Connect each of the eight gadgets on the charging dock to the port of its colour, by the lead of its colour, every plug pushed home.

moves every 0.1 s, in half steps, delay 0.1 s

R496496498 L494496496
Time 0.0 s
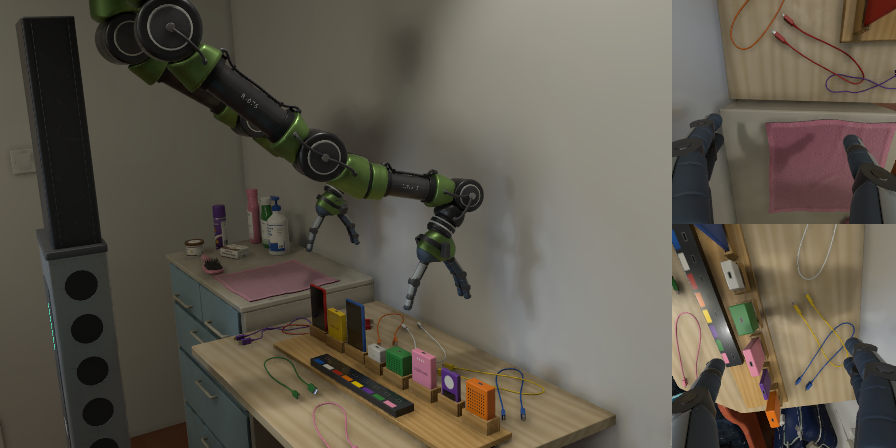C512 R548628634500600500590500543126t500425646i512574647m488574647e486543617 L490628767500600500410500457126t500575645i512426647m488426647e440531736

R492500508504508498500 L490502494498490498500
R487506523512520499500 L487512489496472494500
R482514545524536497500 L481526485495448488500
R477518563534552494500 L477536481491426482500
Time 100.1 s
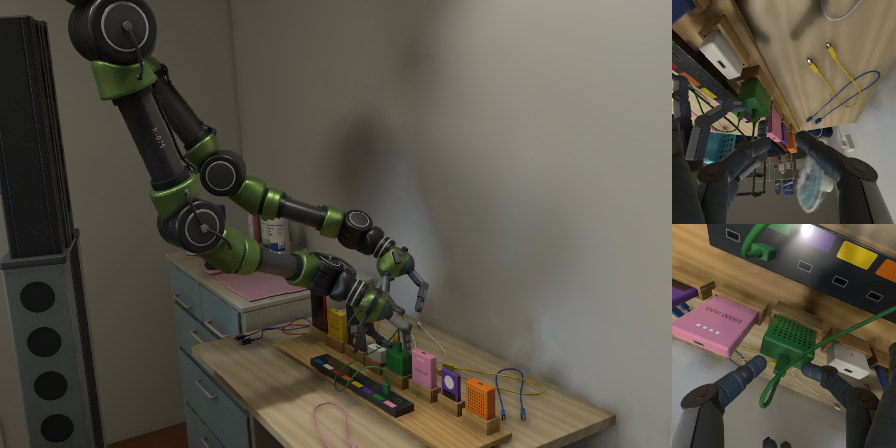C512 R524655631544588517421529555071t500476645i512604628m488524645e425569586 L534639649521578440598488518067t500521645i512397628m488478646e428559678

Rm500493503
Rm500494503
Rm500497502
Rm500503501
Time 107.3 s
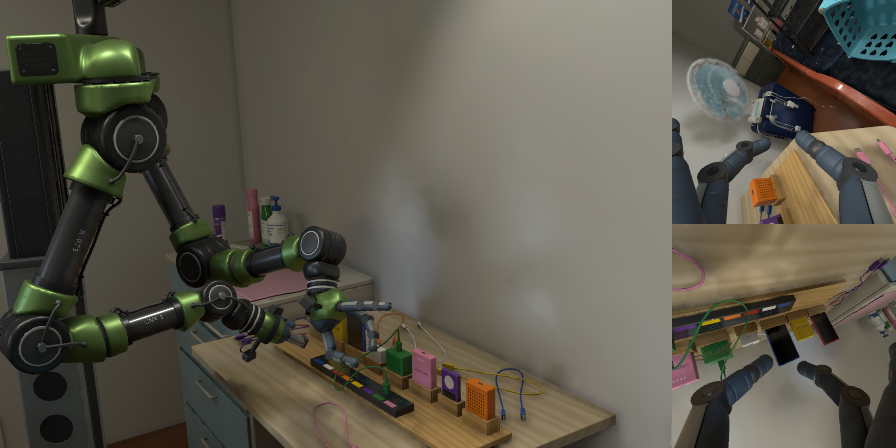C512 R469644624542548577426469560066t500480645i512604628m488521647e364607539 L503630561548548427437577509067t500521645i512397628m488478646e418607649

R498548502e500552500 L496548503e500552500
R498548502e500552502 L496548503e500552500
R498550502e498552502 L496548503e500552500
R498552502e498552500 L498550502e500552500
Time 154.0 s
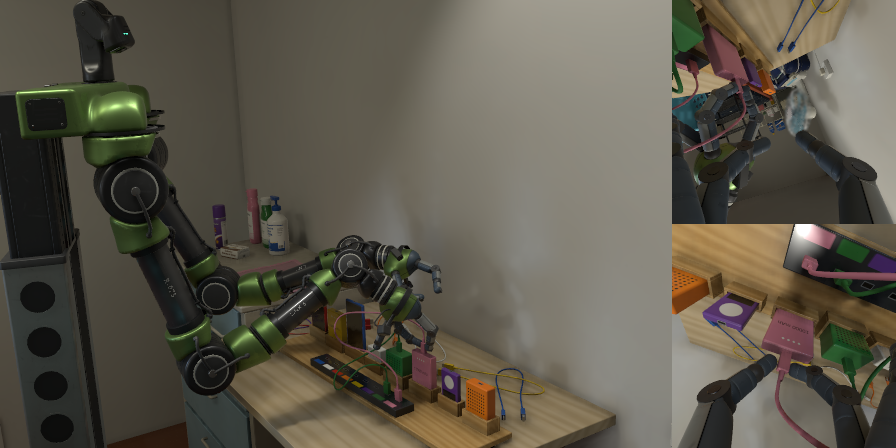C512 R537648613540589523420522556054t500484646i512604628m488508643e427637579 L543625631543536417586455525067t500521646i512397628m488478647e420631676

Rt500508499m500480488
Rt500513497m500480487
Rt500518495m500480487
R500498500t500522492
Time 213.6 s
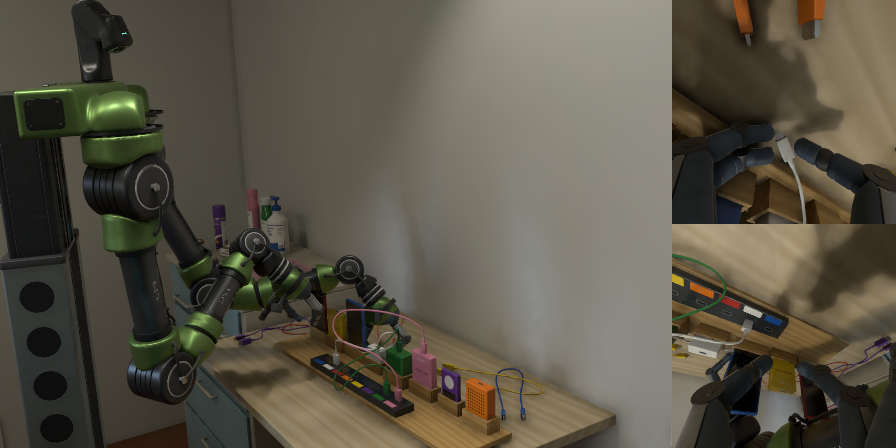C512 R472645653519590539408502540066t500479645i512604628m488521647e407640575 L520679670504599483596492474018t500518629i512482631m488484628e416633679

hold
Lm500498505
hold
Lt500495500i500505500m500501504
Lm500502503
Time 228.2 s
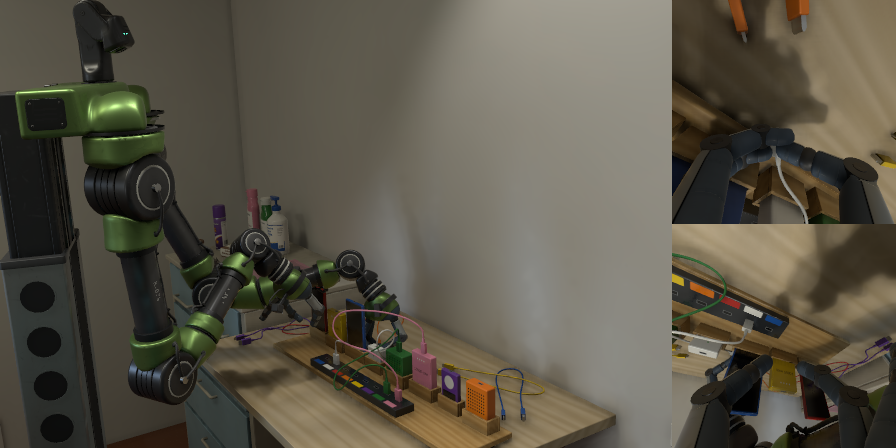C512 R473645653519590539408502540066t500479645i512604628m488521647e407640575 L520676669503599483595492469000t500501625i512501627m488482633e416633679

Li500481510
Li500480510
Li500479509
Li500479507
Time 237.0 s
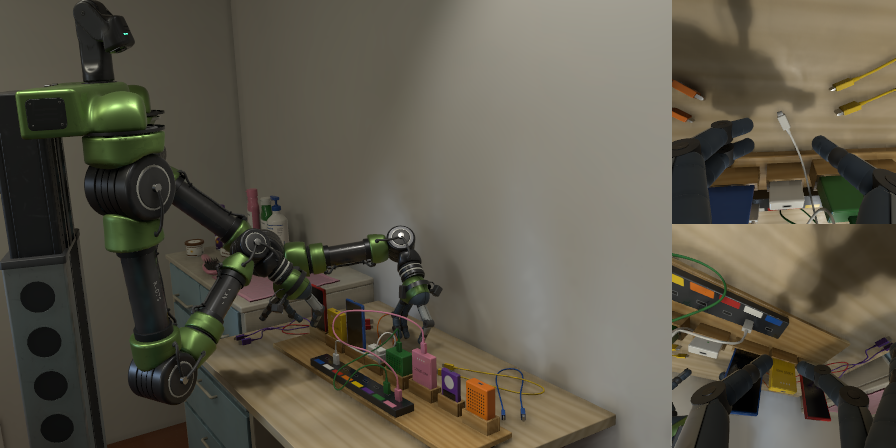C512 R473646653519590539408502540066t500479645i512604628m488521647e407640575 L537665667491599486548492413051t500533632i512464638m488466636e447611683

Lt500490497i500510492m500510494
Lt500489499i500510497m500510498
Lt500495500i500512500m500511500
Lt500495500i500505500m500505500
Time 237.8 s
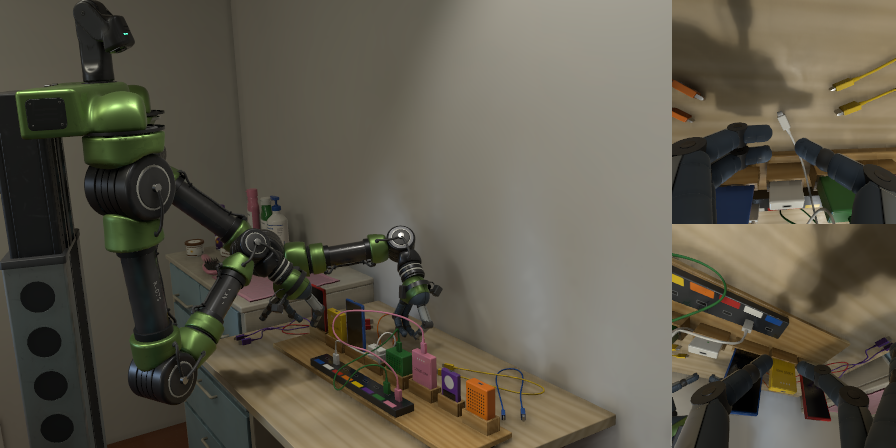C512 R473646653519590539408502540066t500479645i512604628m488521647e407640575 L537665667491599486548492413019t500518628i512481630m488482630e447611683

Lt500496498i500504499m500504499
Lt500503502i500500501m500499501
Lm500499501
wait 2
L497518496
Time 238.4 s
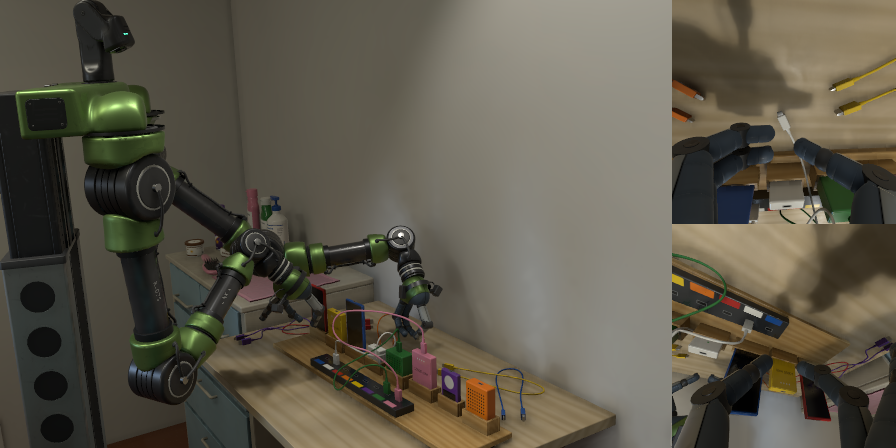C512 R473646653519590539408502540066t500479645i512604628m488521647e407640575 L537665667491599486548492413018t500518629i512483630m488483630e447611683

L495538495
L495552493500498500500
L495552495
L495548495
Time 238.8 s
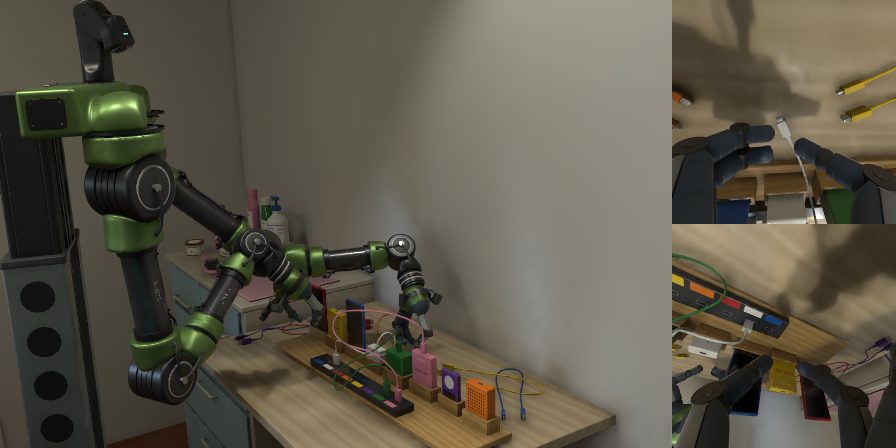C512 R473646653519590539408502540066t500479645i512604628m488521647e407640575 L537673666491599485549492413019t500518629i512483630m488483630e447611682

L495544497500500500500
L497540496
L498536498
L498524498
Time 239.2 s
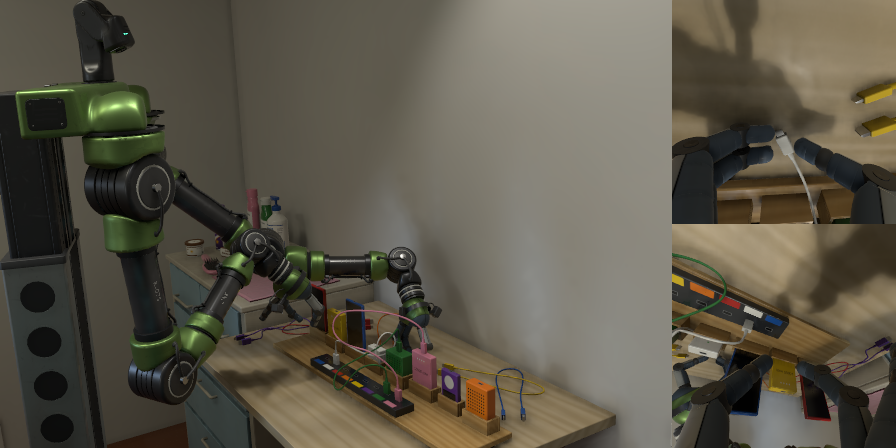C512 R473646653519590539408502540066t500479645i512604628m488521647e407640575 L537680665490598485549492413019t500518629i512483630m488483630e448610682

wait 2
Li500499502
hold
Li500499503
Lt500495500i500503502m500505500
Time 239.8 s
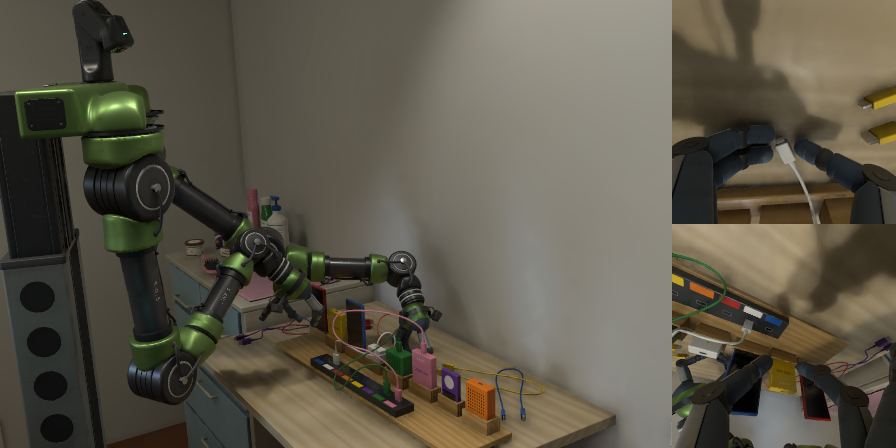C512 R473646653519590539408502540066t500479645i512604628m488521647e407640575 L537681665491599486549492413018t500518629i512483629m488483630e449609682

hold
Lt500495500i500504501m500505500
Lt500495500i500504501m500505500
Lt500495500m500505500
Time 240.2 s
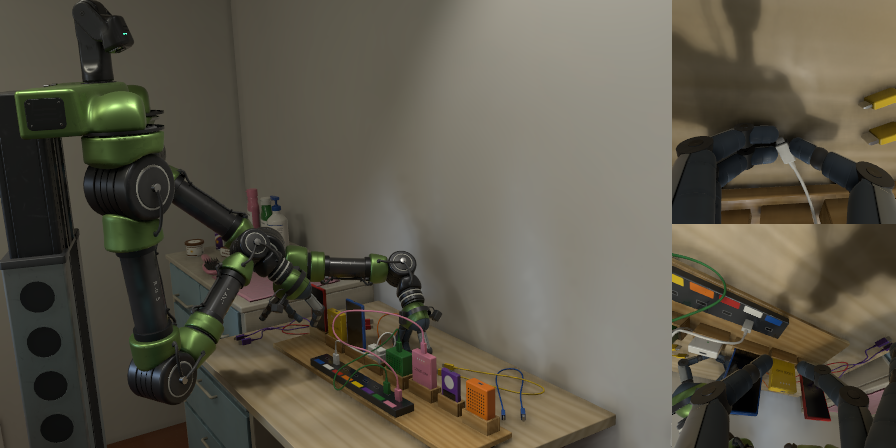C512 R473646653519590539408502540066t500479645i512604628m488521647e407640575 L537681666491599486549492413008t500513630i512488629m488488631e449609682

Lt500501500i500503502m500499500
Li500503501m500500499
Li500504501
hold
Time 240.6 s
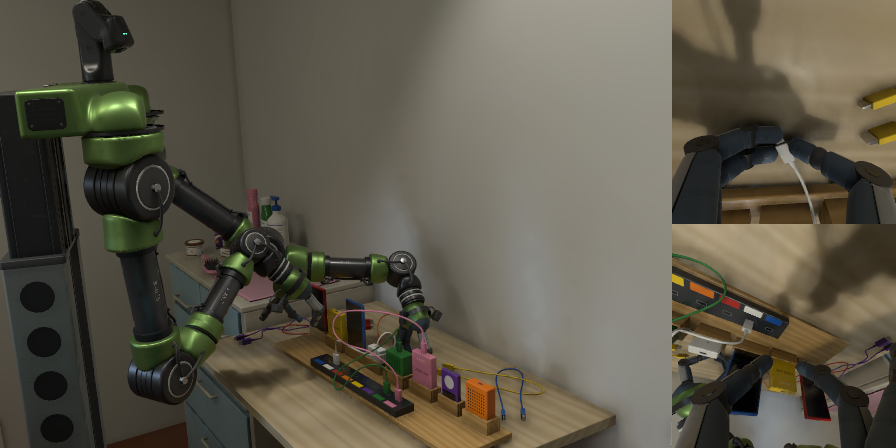C512 R473646653519590539408502540066t500479645i512604628m488521647e407640575 L537681665491599486549492413007t500513630i512491629m488487631e449609682

Li500503501
Li500503501
Lt500492495i500503498m500506497
Lt500484489i500508495m500512493
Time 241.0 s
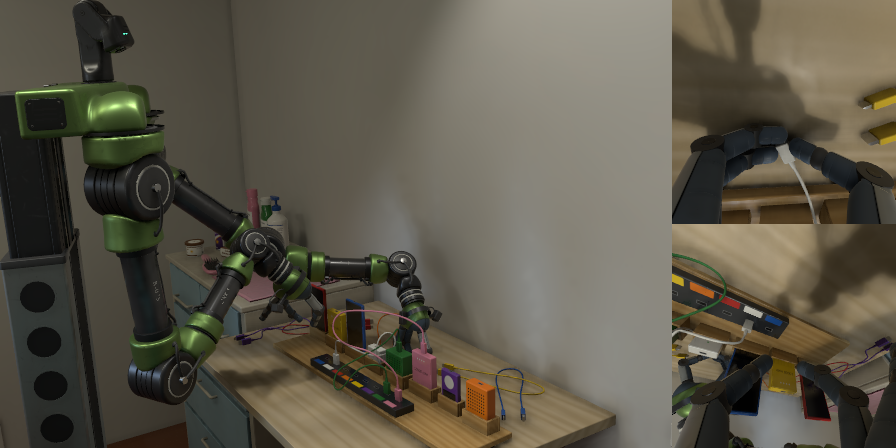C512 R473646653519590539408502540066t500479645i512604628m488521647e407640575 L537681665491599486549492413004t500513629i512495629m488488630e449609682

Lt500480484i500512492m500516490
Lt500484488i500509495m500517490
Lt500487492i500508496m500519489
Lt500488493m500520488
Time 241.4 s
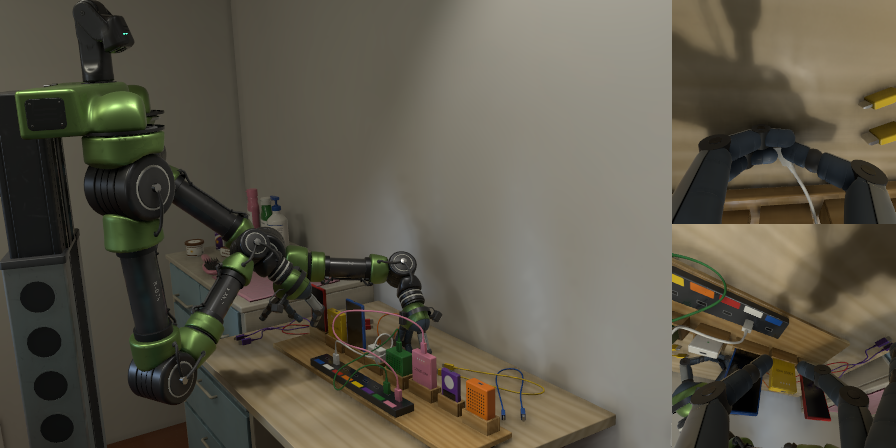C512 R473646653519590539408502540066t500479645i512604628m488521647e407640575 L537681665491599485549492413000t500506624i512501625m488487630e449609682

hold
Lt500487493
hold
L498500500
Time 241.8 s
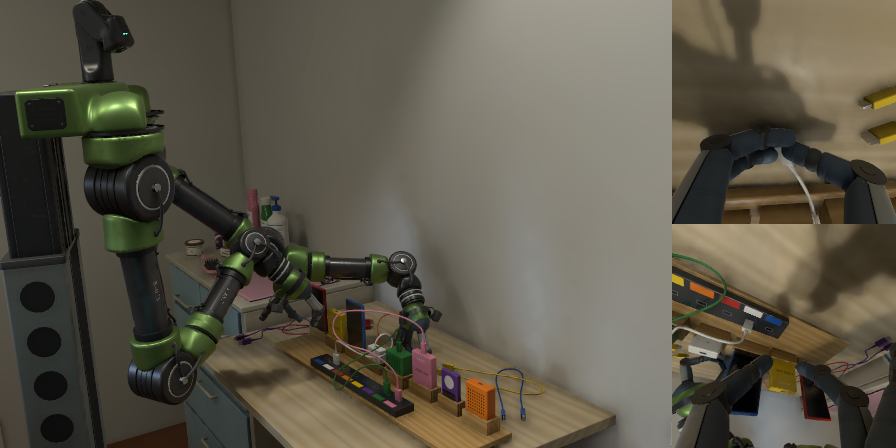C512 R473646653519590539408502540066t500479645i512604628m488521647e407640575 L537681665491599485549492413000t500506625i512502625m488487630e449609682

L498494500i500507496m500521487
L498488500
L498480498m500522486
L498476498t500488493
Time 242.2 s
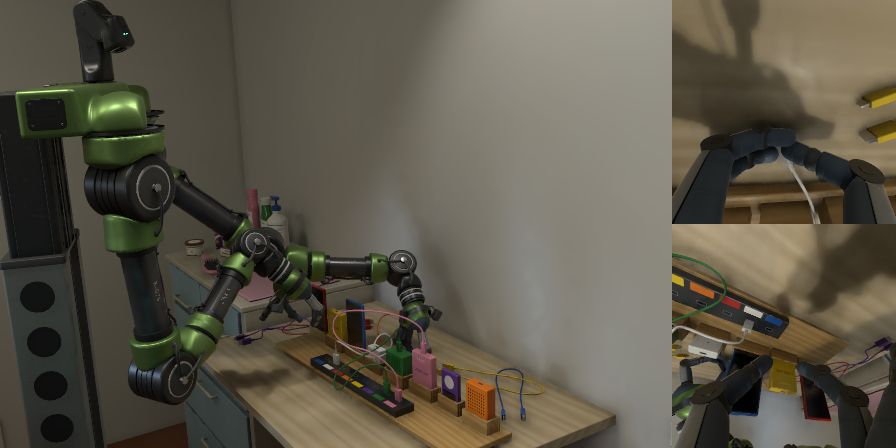C512 R473646653519590539408502540066t500479645i512604628m488521647e407640575 L537680665491599485549492413000t500506626i512501626m488488632e449609682

L496474499t500492496i500504497m500518487
L496476499t500496499i500502499m500515489
L498482500t500498501i500500501m500513490
L498490500
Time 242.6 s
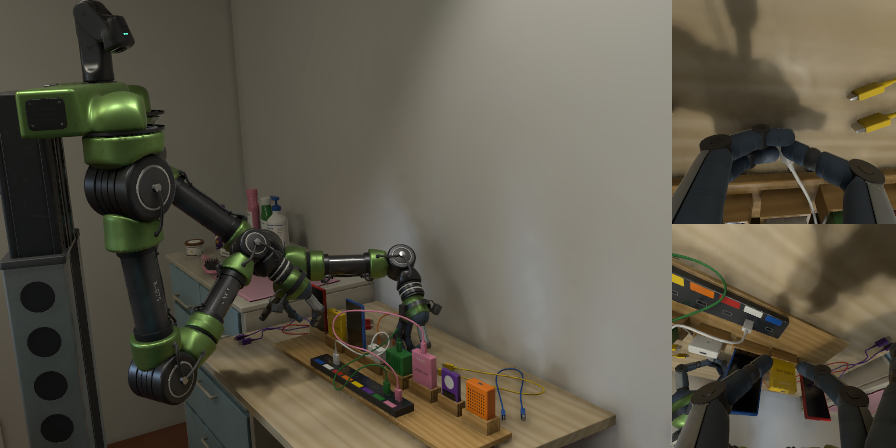C512 R473646653519590539408502540066t500479645i512604628m488521647e407640575 L537676665491599485549492413000t500506626i512501627m488489632e448610682

hold
Lt500496499i500502499m500514489
Lt500494497i500504497m500516487
Lt500493496m500517487
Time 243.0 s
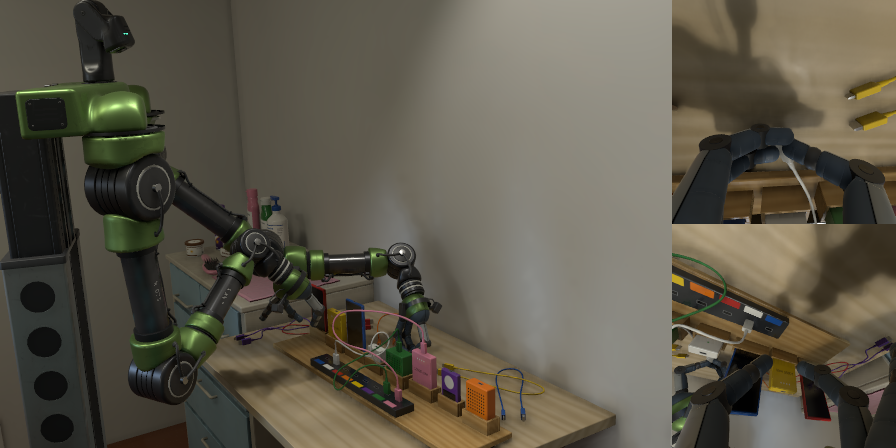C512 R473646653519590539408502540066t500479645i512604628m488521647e407640575 L537676665491598485549492413000t500507627i512500628m488489632e448610682

Li500500505m500517486
Lt500493497i500481510
Li500480510
Li500480510
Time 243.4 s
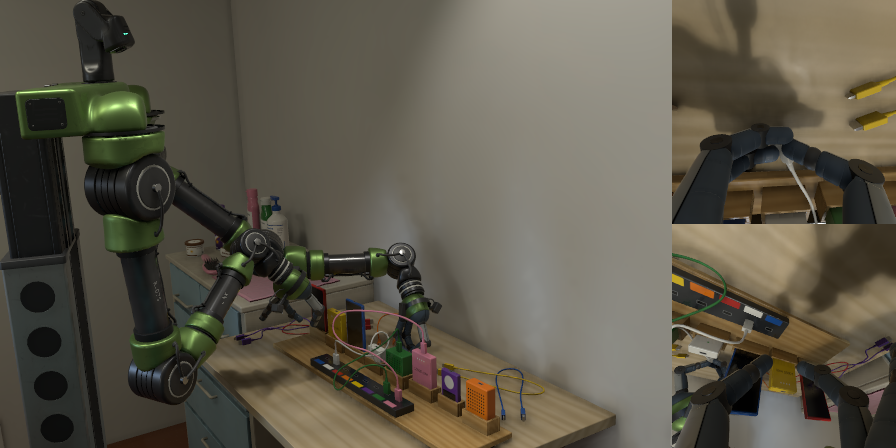C512 R473646653519590539408502540066t500479645i512604628m488521647e407640575 L537676665491598485549492413000t500506627i512496630m488488633e448610682

Li500479509
Li500479509
Lt500496498i500479508
Lt500495498i500477505
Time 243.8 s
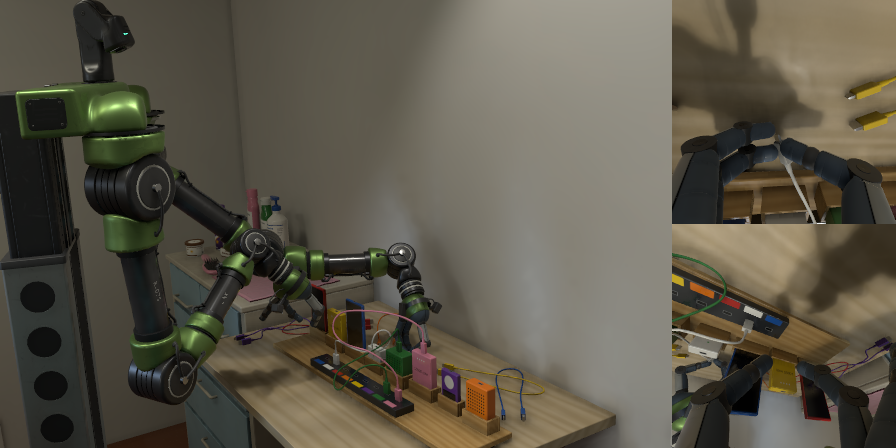C512 R473646653519590539408502540066t500479645i512604628m488521647e407640575 L537676665491598485549492413007t500505627i512476639m488488633e448610682

Li500477503
Li500476502
Li500476499
Li500478498
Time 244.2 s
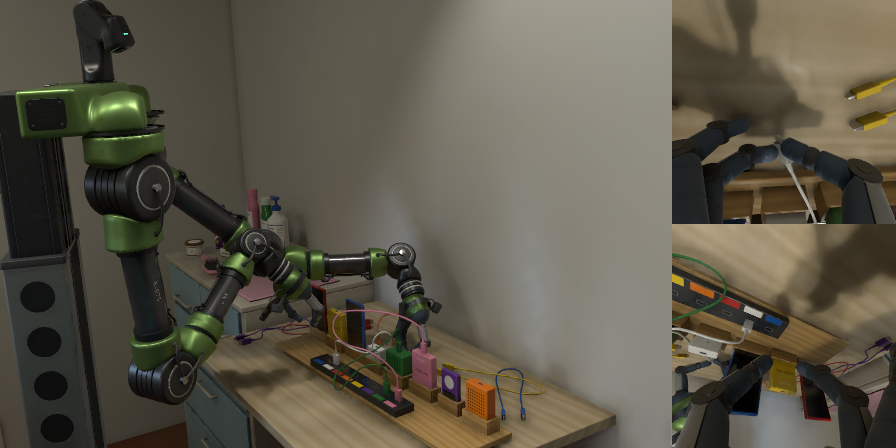C512 R473646653519590539408502540066t500479645i512604628m488521647e407640575 L537676665491598485549492413020t500506627i512449642m488488633e448610682

hold
hold
R492496499 L500474512498494498500
R484492499498496498500 L501450528493488497500
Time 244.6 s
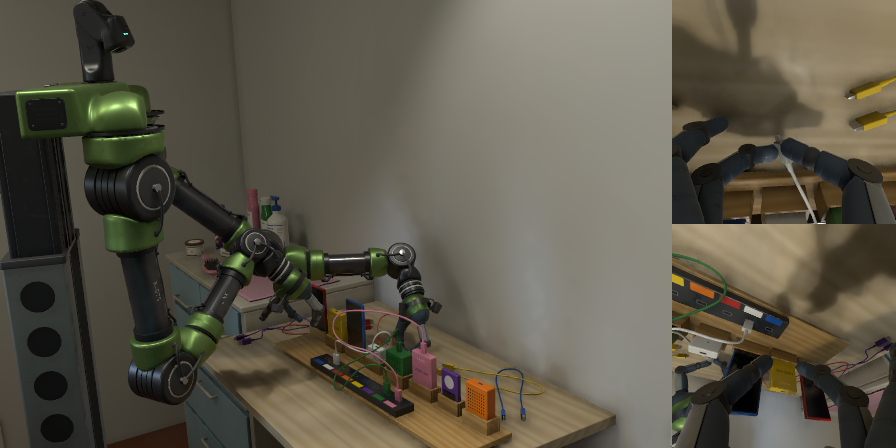C512 R473645653519590539408502540066t500479645i512604628m488521647e407640575 L537675666491598485549491413028t500506627i512435641m488488633e447611683

R473486499493492495500 L497422555484478493500
R463482498488486492500 L490408573477470486500
R461482497486480490500 L477404577472466479500
R462480494482478491500 L465406569471466473500
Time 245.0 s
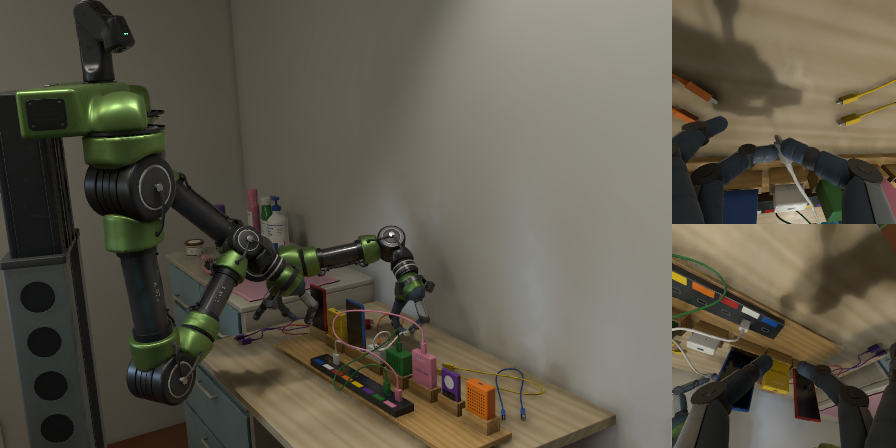C512 R468643652520591536406508533066t500479645i512604628m488521647e406640575 L536661676502596474561478424028t500506627i512434641m488488633e440617688

R472478493480476491500 L452412549472468468500
R482476491480476489500 L444414530473470462500
R494474489480478489500 L436412507474472458500
R502470487482480491500 L431408490476472453500
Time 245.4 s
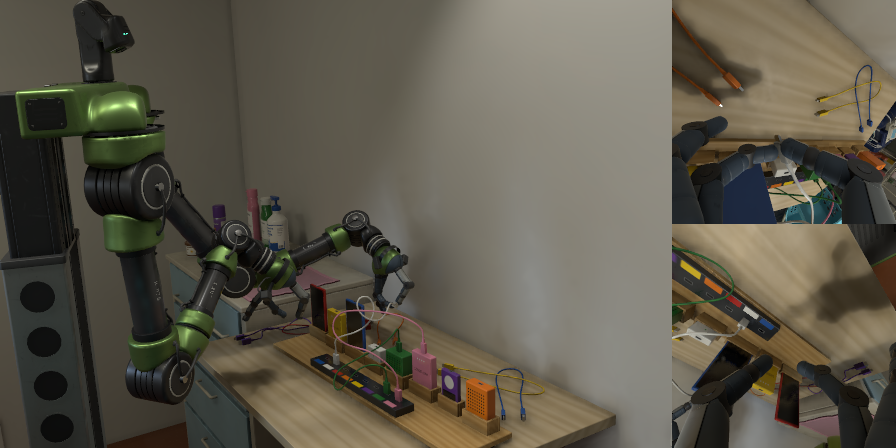C512 R464639651521594528403517518066t500479645i512604628m488521647e406640575 L528646683527588461566454441028t500506627i512434640m488488633e422629690

R510464488484486493500 L428404472477472451500
R518458485489490496500 L426400460475470450500
R527454483493494497500 L421396453473468450500
R533452480498498500500 L416400448467464453500
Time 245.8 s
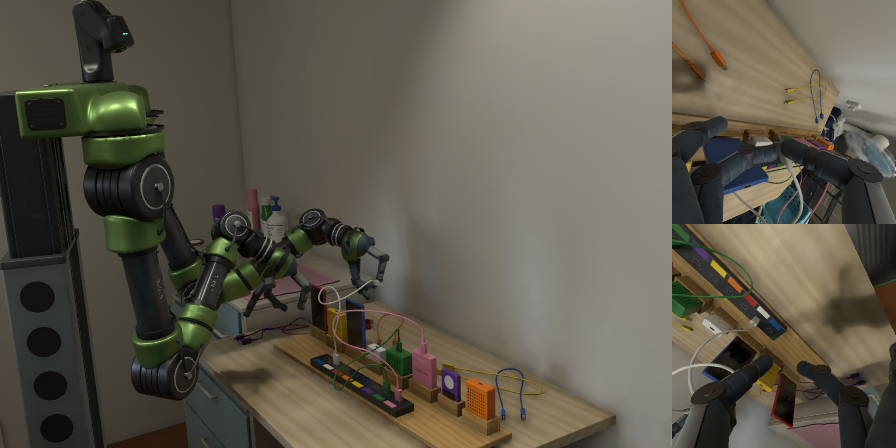C512 R467633649522595522403521509066t500479645i512604628m488521647e408640580 L517629677558570458558429460028t500506627i512434640m488488633e399638684

R541450477503504504500 L408416449461460460500
R544452474508506509500 L400444452454458469500
R548464473510506512500 L394492462453458484500
R546478474511504514500 L391540468453462500500
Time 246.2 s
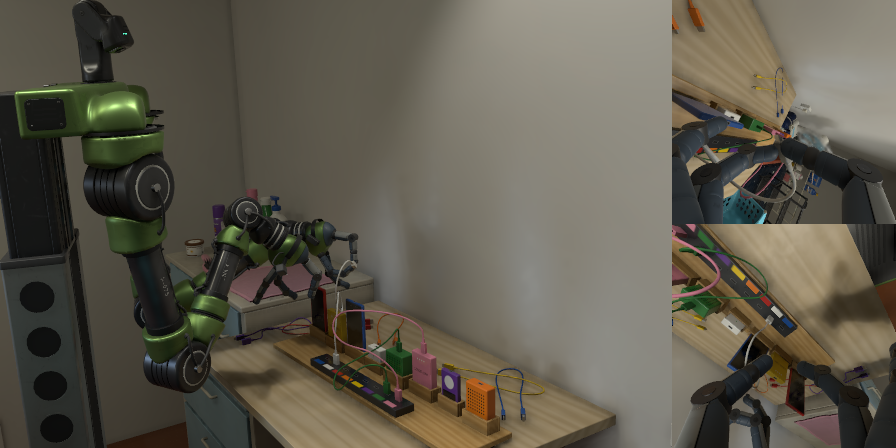C512 R475625645519595525402516512066t500479645i512604628m488521647e414639586 L501617669579547461548413493028t500506627i512434640m488487633e371640675

R541496479511502514500 L396584475458470515500
R533508482508498513500 L403606478465478522500
R526516487506496511500 L414610483474484525500
R519518491504496510500 L424602485482490525500
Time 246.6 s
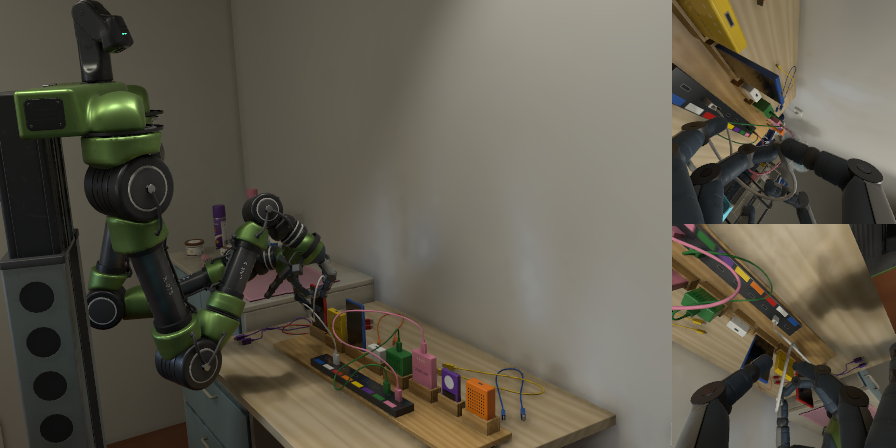C512 R481626642510595530401507512066t500479645i512604628m488521647e418638586 L484633666580547463556420519028t500506627i512434640m488487633e345634673

R513516494503496506500 L441578488487494520500
R507512495501496504500 L456556491493498516500
L475532494
R500502498
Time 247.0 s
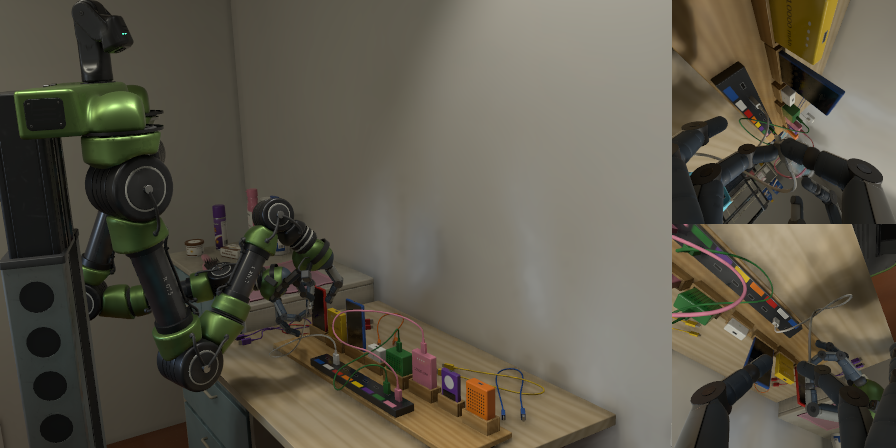C512 R483628641507595531401504510066t500479645i512604628m488521647e419638585 L476645664576553462563427526028t500506627i512434640m488487633e336631674

L495504497500500502500
L498500498
hold
hold
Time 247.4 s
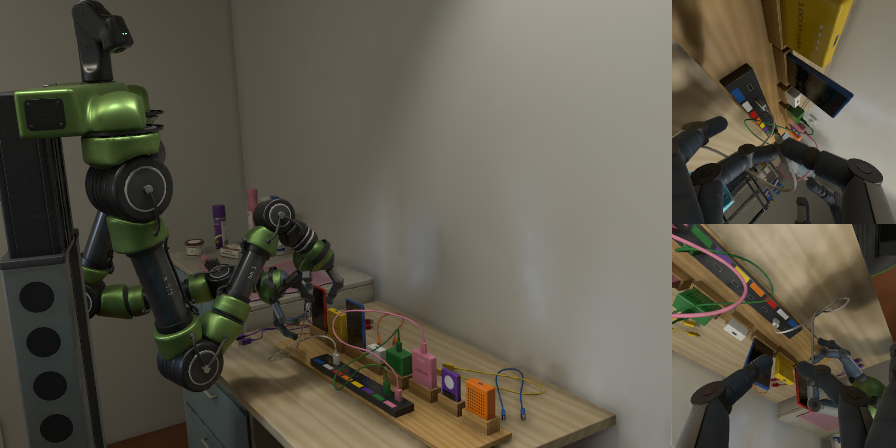C512 R483628641506595531401504510066t500479645i512604628m488521647e419638585 L476645664576553462564428526028t500506627i512434640m488487633e336630674

hold
hold
hold
hold
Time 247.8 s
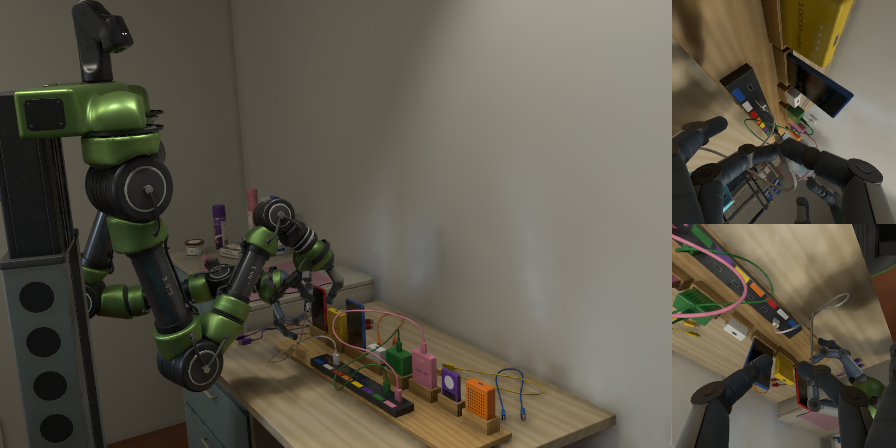C512 R483628641507595531401504510066t500479645i512604628m488521647e419638585 L476645664576553462564428526028t500506627i512434640m488487633e336630674

hold
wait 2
R484502513
R468504528
R456506540
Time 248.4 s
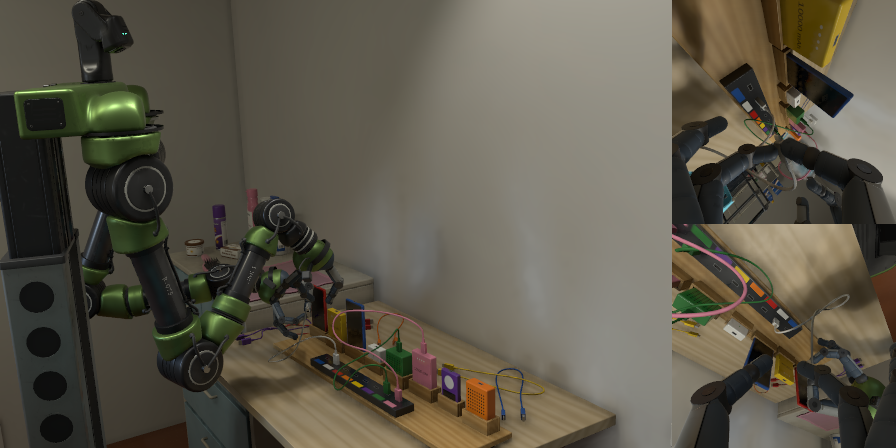C512 R482628642507595531401504510066t500479645i512604628m488521647e418638585 L476645664576553462564428526028t500506627i512434640m488487633e336630674

R453506545
R453506545
R457506542
R469504530 L500500498
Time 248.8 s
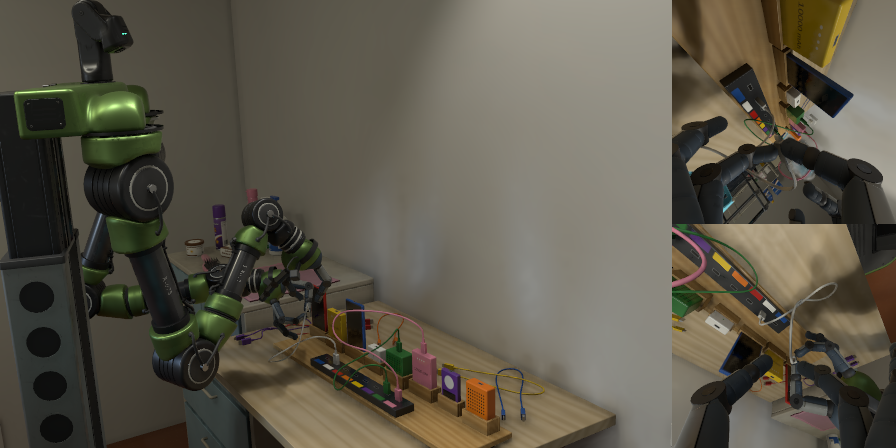C512 R474630650507595531401504510066t500479645i512604628m488521647e416638586 L476645664576553462564428526028t500506627i512434640m488487633e336630674

hold
hold
hold
hold
